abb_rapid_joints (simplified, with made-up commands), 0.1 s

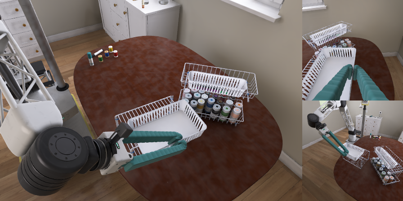R joints -9 33 77 53 75 -90, 941 455 227, -7 77 -63, 98 -6 -19, 1. Torso joints 174. Camera 1194 199 802, -59 36 -72, 53 85 0
MoveAbsJ [-8.6,32.7,77.1,53.5,75.2,-89.6], v10, fine, tool0;
g_MoveTo 0.9;
Set_torso [174.3];

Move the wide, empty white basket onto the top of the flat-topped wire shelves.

MoveAbsJ [-9.5,29.1,83.5,53.4,73.1,-91.1], v300, fine, tool0;
g_MoveTo 0.2;
